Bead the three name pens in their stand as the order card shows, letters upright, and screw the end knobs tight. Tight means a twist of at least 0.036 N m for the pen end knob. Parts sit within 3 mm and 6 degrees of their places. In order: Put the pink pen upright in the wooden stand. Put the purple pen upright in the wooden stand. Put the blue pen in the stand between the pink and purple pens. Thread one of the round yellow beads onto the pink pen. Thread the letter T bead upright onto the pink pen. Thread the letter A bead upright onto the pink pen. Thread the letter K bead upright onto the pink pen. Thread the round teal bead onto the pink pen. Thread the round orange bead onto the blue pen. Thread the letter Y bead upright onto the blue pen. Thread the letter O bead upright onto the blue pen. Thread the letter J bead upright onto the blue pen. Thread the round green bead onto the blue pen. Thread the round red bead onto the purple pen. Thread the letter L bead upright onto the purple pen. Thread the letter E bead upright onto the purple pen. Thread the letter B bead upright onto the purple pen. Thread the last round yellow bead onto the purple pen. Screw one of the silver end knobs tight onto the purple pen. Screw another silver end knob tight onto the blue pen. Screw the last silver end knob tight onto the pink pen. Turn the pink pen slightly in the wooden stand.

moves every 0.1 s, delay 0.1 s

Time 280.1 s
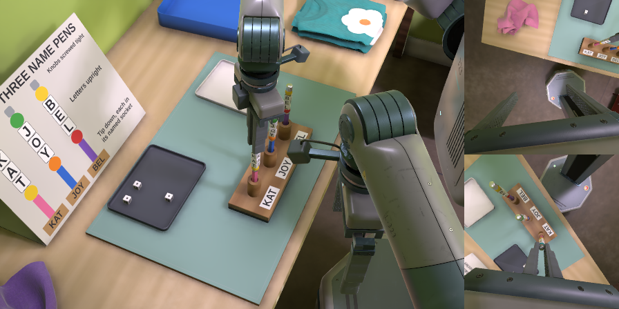C550 R508727449500600500526500403014e520641531 L538693371500600500503500600128e567646294

R501500501500582500500
R501499501500573500500
R501499501500550500500
R501499501500527500500
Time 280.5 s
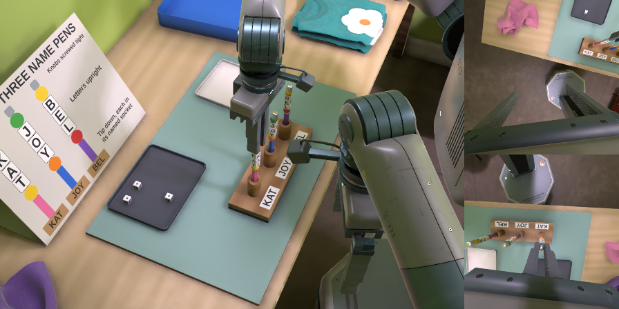C550 R508727449500600500443500418013e523633528 L538693371500600500503500600128e567646294

R501499501500510500505
hold
hold
hold
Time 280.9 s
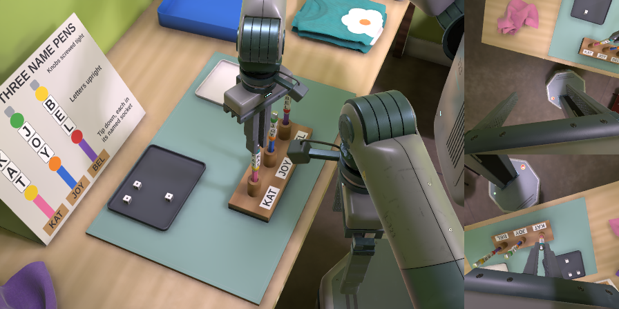C550 R508727449500600500425500433013e524631527 L538693371500600500503500600128e567646294

hold
hold
R501499501500500500490
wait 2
R501499501500502500500
R501499501500510500500
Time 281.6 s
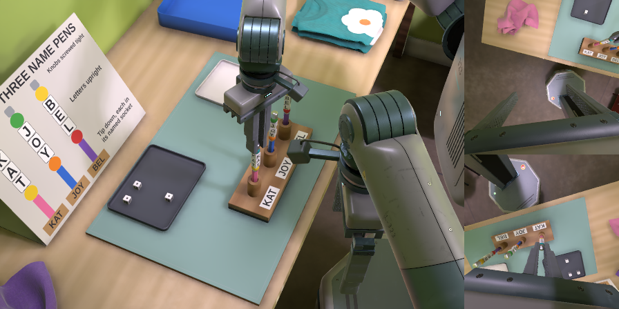C550 R508727449500600500425500434013e524631527 L538693371500600500503500600128e567646294

R501499501500520500500
R501499501500527500500
R501499501500529500500
R501499501500522501500
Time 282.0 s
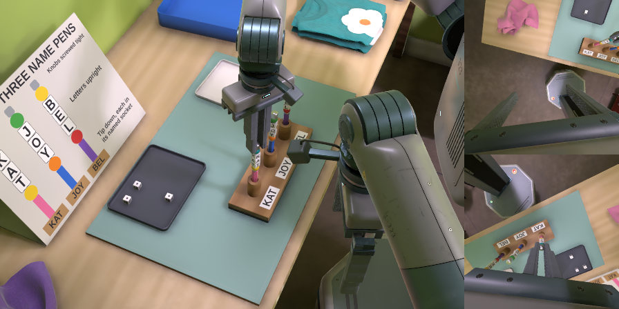C550 R508727449500600500412500453013e525629526 L538693371500600500503500600128e567646294

hold
hold
hold
hold
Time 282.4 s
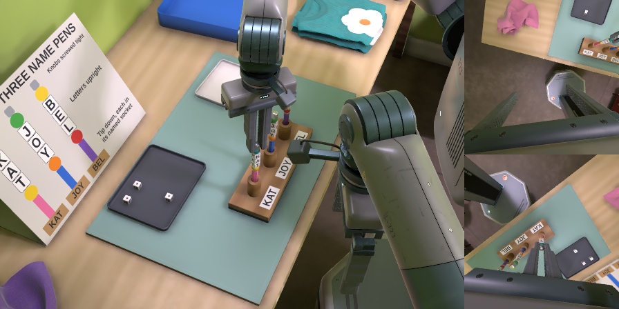C550 R508727449500600500407500463013e526627526 L538693371500600500503500600128e567646294

R501499501500500500500
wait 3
R501499501500500500513
hold
hold
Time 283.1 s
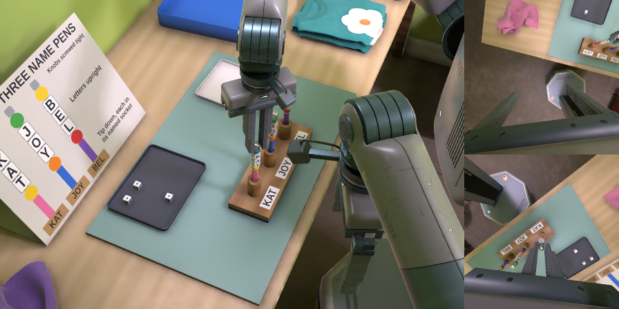C550 R508727449500600500407500463026e526627526 L538693371500600500503500600128e567646294

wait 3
R498493505492498496500
R494488509484496491500
R490491515473493486500
R488500518466491482500
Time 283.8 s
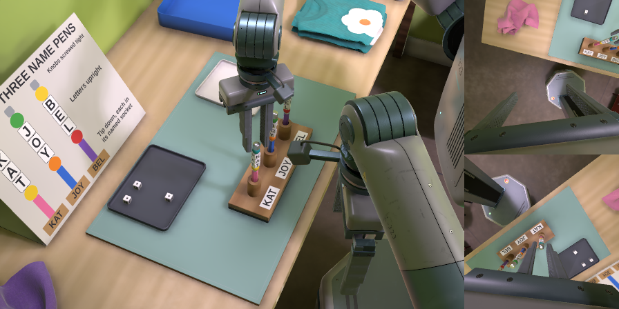C550 R507725450505599491408502461026e526634537 L538693370500600500503500600128e567646294

R489518518461490479500
R491533513459490478500
R497546506459490478500
R503552498460491479500e500609527
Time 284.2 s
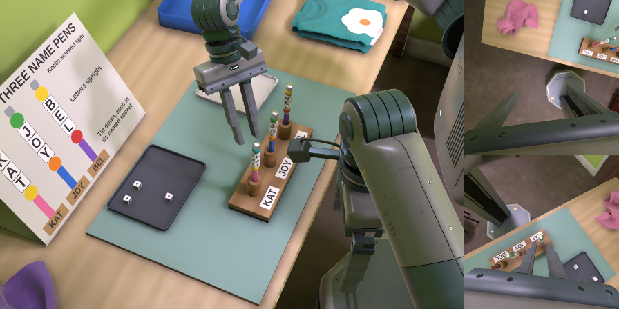C550 R503731455530584455414504450026e525665559 L538693371500600500503500600128e567646294

R508547493465493482500
R509538490472494486500
R508523491481496491500
hold
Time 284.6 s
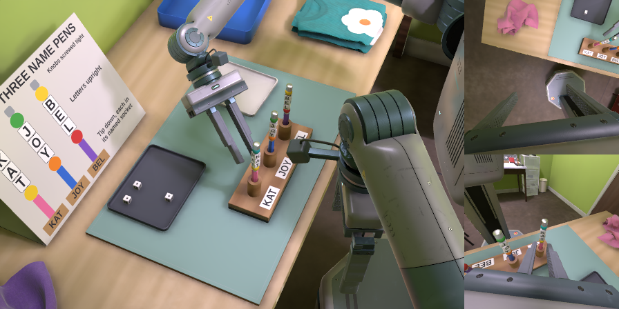C550 R505745453549556433419501441026e525691562 L538693371500600500503500600128e567646294

R503504497
hold
hold
hold
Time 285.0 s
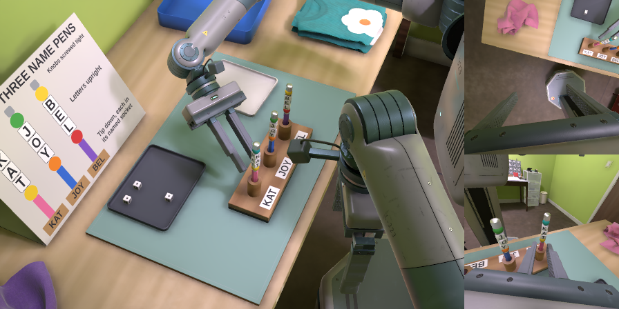C550 R506747452552550431420500440026e525694562 L538693371500600500503500600128e567646294

R505503496
R509507491
R511509488
R509508489
R506504493
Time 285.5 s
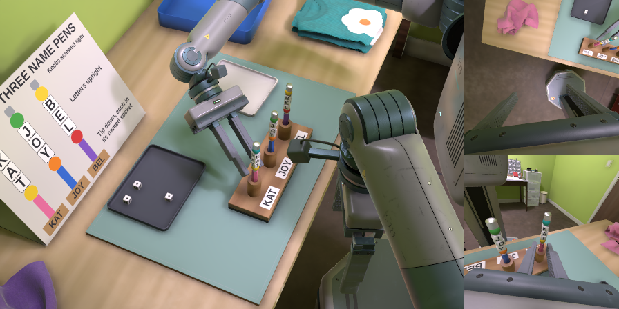C550 R508749449552550431420500440026e525695561 L538693371500600500503500600128e567646294

hold
hold
R502500500500500500474
hold
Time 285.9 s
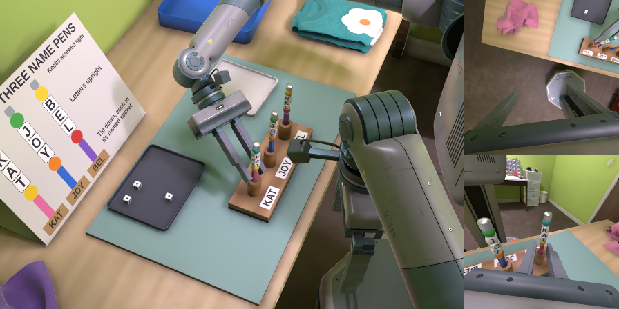C550 R509750448552550431420500440026e525696560 L538693371500600500503500600128e567646294

hold
hold
hold
hold
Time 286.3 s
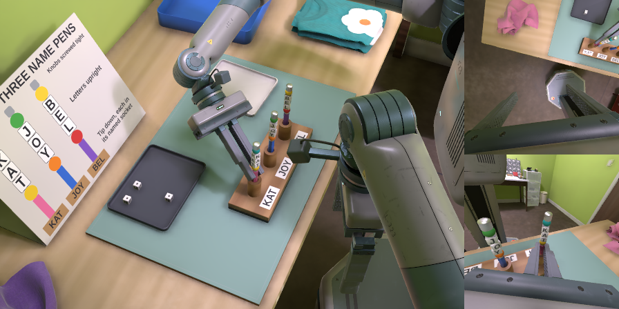C550 R509750448552550431420500440011e525696560 L538693371500600500503500600128e567646294

R501500501500497500500
R501500501500492500500
R502499501500485500500
R502499501500480500500
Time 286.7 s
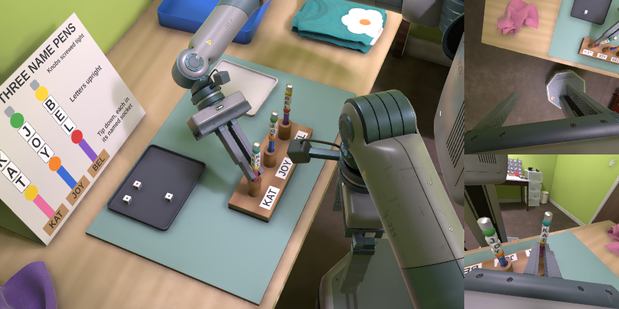C550 R509750448555550433423500437011e523696557 L538693371500600500503500600128e567646294

R502499501500477500500
R502499501500476500500
R502499502500476500500
R502499502500478500500
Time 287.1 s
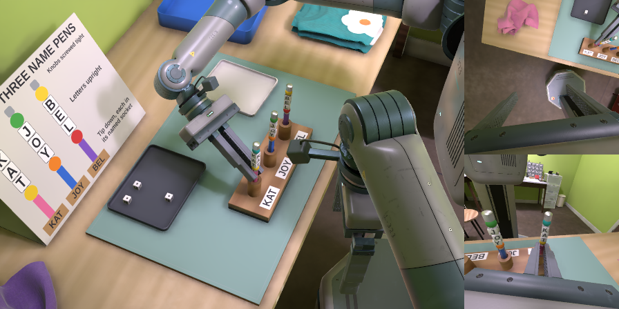C550 R509750448570550449441500419010e516697543 L538693371500600500503500600128e567646294

R502499501500484500500
hold
R501499501
hold
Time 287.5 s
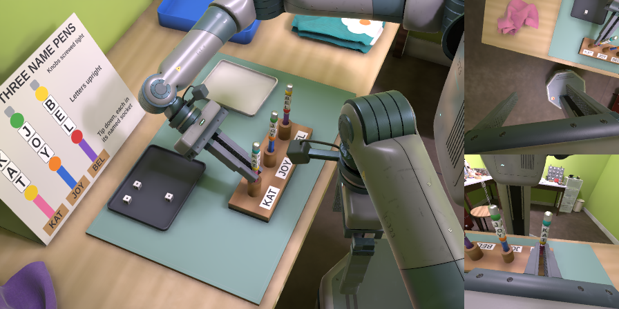C550 R509750448578550461455501411010e513697536 L538693371500600500503500600128e567646294

hold
hold
R501499500500500500516
hold
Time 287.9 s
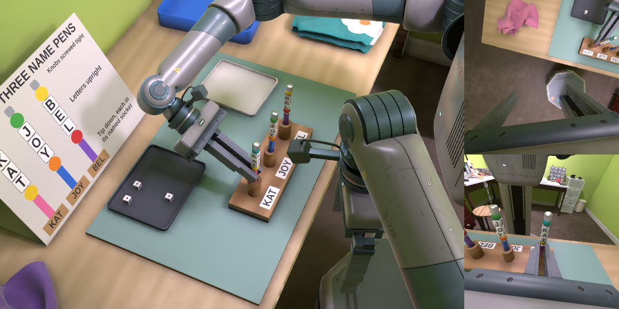C550 R509750448578550462456500410027e513697535 L538693371500600500503500600128e567646294

hold
hold
R500498502
R494492505
